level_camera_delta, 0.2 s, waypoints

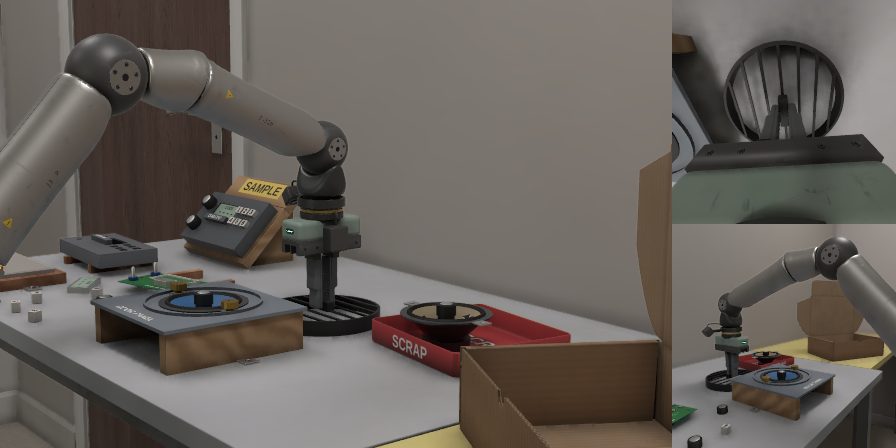R -21 373 1610, 0 100 0, 80 0 60, 12. Camera 408, 0 16 99, 100 0 0

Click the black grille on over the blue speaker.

R500484500500500500488
